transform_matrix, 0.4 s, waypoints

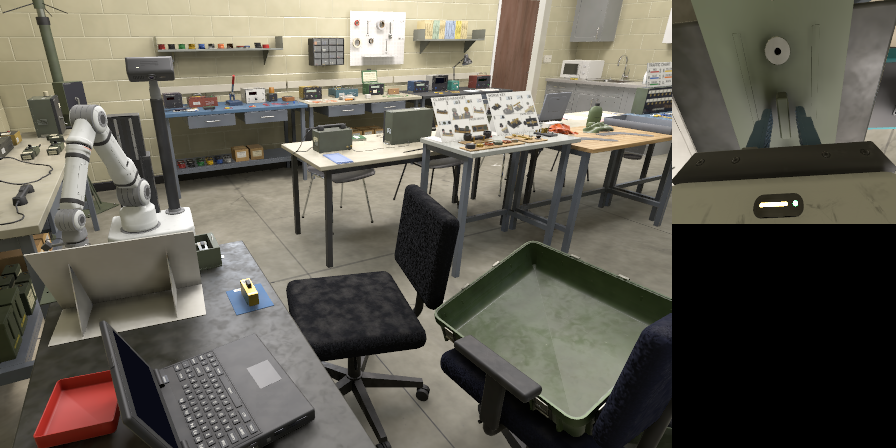R 483 -161 711, -1 0 -100, -100 -7 1, 30. Base. Camera 1983 175 1448, -86 34 -39, 37 93 -1
matrix: 0.068 -0.998 -0.009 0.483 -0.998 -0.068 0.005 -0.161 -0.005 0.009 -1.000 0.711; gripper: 0.030
base: 0.000 0.000 0.000

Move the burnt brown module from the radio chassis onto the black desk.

matrix: -0.292 -0.956 -0.006 0.482 -0.956 0.292 0.007 -0.148 -0.005 0.008 -1.000 0.811
